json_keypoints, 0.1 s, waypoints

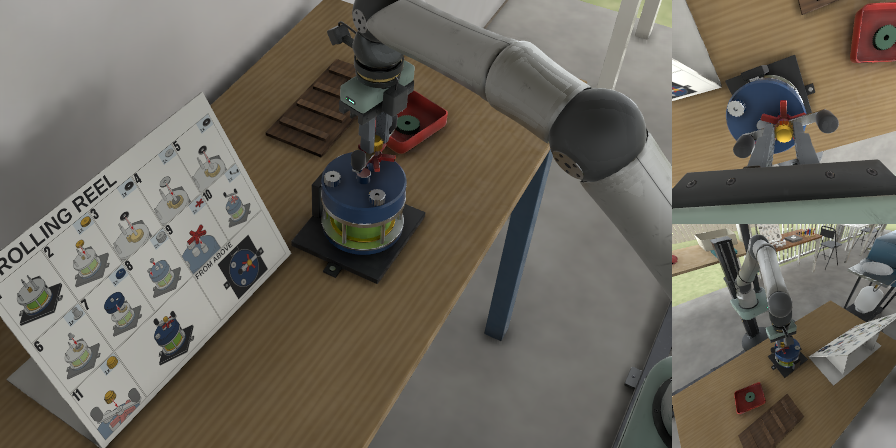R 630 -98 182, 0 0 -100, -25 -97 0, 23. Camera 195 784 1056, 34 -59 -74, -87 -50 1
{"arm": {"points": [630.3, -98.1, 302.1, 635.4, -77.1, 182.2, 624.9, -118.3, 182.1]}}

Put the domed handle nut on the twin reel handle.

{"arm": {"points": [630.4, -98.0, 302.0, 636.5, -72.0, 182.1, 624.2, -123.2, 182.0]}}
